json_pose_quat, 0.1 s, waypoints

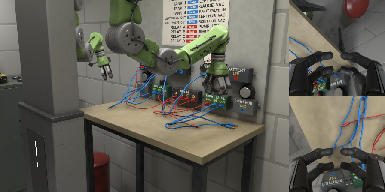R 508 -276 145, 1 0 -100, 24 97 1, 14, tips 18 -15 131, 18 15 130, -18 15 131, -18 -15 131. L 488 469 134, 22 -19 -96, 65 76 0, 14, tips 19 15 130, 18 -15 130, -18 -15 130, -18 15 130. Base. Camera -514 -889 395, 68 70 -21, 72 -69 0
{"right": {"position": [0.508, -0.276, 0.145], "rotation": [0.006, 0.123, 0.992, 0.003], "gripper": 0.014, "thumb": [0.018, -0.015, 0.131], "index": [0.018, 0.015, 0.130], "middle": [-0.018, 0.015, 0.131], "ring": [-0.018, -0.015, 0.131]}, "left": {"position": [0.488, 0.469, 0.134], "rotation": [0.139, 0.341, 0.928, -0.052], "gripper": 0.014, "thumb": [0.019, 0.015, 0.130], "index": [0.018, -0.015, 0.130], "middle": [-0.018, -0.015, 0.130], "ring": [-0.018, 0.015, 0.130]}, "base": [0.000, 0.000, 0.000]}

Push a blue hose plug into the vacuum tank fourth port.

{"right": {"position": [0.522, -0.305, 0.089], "rotation": [0.009, 0.125, 0.992, 0.001], "thumb": [0.018, -0.016, 0.130], "index": [0.018, 0.016, 0.130]}, "left": {"position": [0.490, 0.469, 0.133], "rotation": [0.139, 0.339, 0.929, -0.053], "index": [0.018, -0.016, 0.131], "middle": [-0.018, -0.015, 0.131], "ring": [-0.018, 0.016, 0.131]}, "base": [0.001, 0.000, 0.000]}
